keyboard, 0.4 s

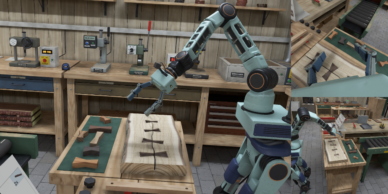R -8 389 1178, -68 66 -33, -63 -28 72, 111. Base. Camera 1477, 2 29 96, 100 -6 0

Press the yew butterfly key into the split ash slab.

> a56 f34 s69 k6 e16 l1 x38
